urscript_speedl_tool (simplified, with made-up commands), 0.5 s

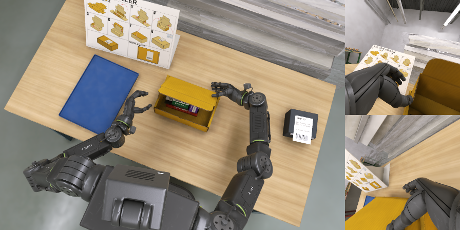R 189 1250 475, -99 13 2, 10 64 76, 81, tips 12 -9 103, 18 90 104, 4 89 105, -10 90 102, -23 86 87. L -91 1192 409, 81 40 43, 32 32 -89, 36, tips 12 -15 105, 18 -64 105, 3 -63 106, -10 -63 102, -23 -66 92. Base. Camera 2165, 1 96 28, 100 -1 0

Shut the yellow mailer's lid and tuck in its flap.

right: speedl(in_tool([0.000, 0.000, 0.001, 0.00, 0.00, 0.00]), a=5)
right: rq_move(0)
right: set_thumb([0.002, 0.001, 0.000])
right: set_index([0.000, 0.000, 0.000])
right: set_middle([0.000, 0.000, 0.000])
right: set_ring([0.000, 0.000, 0.000])
right: set_little([0.000, 0.000, 0.000])
left: speedl(in_tool([0.037, 0.007, -0.050, -0.28, -0.15, 0.63]), a=5)
left: rq_move(144)
left: set_thumb([0.000, 0.000, 0.000])
left: set_index([0.000, 0.000, 0.000])
left: set_middle([0.000, 0.000, 0.000])
left: set_ring([0.000, 0.000, 0.000])
left: set_little([0.000, 0.000, 0.000])
set_base([0.000, 0.000, 0.000])
